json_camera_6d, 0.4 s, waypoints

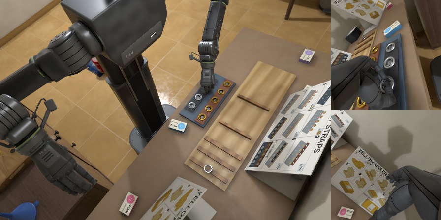R -209 145 541, 17 51 84, 72 52 -46, 81, tips 13 -10 103, 18 89 104, 3 90 105, -11 90 102, -24 88 86. L 190 -100 1075, 16 51 84, 14 -86 49, 9, tips 15 -24 90, 15 -54 90, 5 -36 63, -8 -34 56, -18 -33 51. Base. Camera 1690, -17 -51 -84
{"right": {"position": [-0.209, 0.145, 0.541], "rotation": [0.672, -0.687, 0.278, 0.721, 0.519, -0.458], "gripper": 0.081, "thumb": [0.013, -0.010, 0.103], "index": [0.018, 0.089, 0.104], "middle": [0.003, 0.090, 0.105], "ring": [-0.011, 0.090, 0.102], "little": [-0.024, 0.088, 0.086]}, "left": {"position": [0.190, -0.100, 1.075], "rotation": [-0.976, -0.038, 0.212, 0.141, -0.858, 0.493], "gripper": 0.009, "thumb": [0.015, -0.024, 0.090], "index": [0.015, -0.054, 0.090], "middle": [0.005, -0.036, 0.063], "ring": [-0.008, -0.034, 0.056], "little": [-0.018, -0.033, 0.051]}, "base": [0.000, 0.000, 0.000]}

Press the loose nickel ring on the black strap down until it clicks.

{"right": {"position": [-0.210, 0.145, 0.541], "rotation": [0.672, -0.686, 0.279, 0.721, 0.519, -0.459], "gripper": 0.081, "thumb": [0.013, -0.010, 0.103], "index": [0.018, 0.089, 0.104], "middle": [0.003, 0.090, 0.105], "ring": [-0.011, 0.090, 0.102], "little": [-0.024, 0.088, 0.086]}, "left": {"position": [0.192, -0.095, 1.084], "rotation": [-0.976, -0.037, 0.215, 0.142, -0.858, 0.494], "gripper": 0.013, "thumb": [0.015, -0.021, 0.091], "index": [0.014, -0.058, 0.092], "middle": [0.005, -0.037, 0.063], "ring": [-0.008, -0.034, 0.056], "little": [-0.018, -0.033, 0.050]}, "base": [0.000, 0.000, 0.000]}
